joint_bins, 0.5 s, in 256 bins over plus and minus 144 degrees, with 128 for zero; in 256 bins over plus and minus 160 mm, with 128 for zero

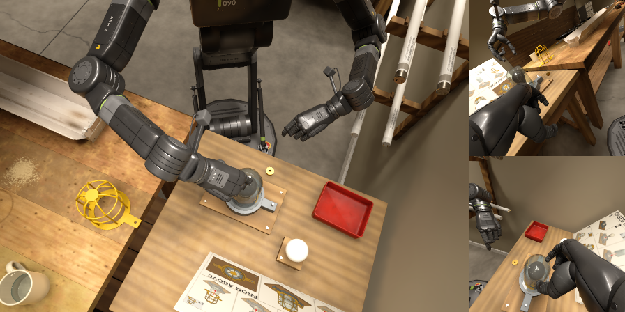R joints 69 34 -58 77 98 -74 -10, 520 -96 205, -32 24 -92, 60 80 0, 28, tips 15 17 124, 15 76 126, 7 43 74, -10 41 66, -21 39 59. L joints 10 41 -22 113 84 -64 -39, 347 121 59, -6 -35 -94, -36 88 -31, 27, tips 15 -18 124, 16 -76 125, 6 -44 74, -10 -40 66, -22 -39 60. Torso joints 392. Base. Camera 789 -173 947, -39 10 -91, 16 99 4

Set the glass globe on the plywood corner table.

127 124 127 125 128 128 125 74 128 128 128 128 128 128 128 128 128 128 128 128 128 128 128 128 128 128 128 128 128 128 73 128 128 128 128 128 128 128 128 128 128 128 128 128 128 128 128 128 128 128
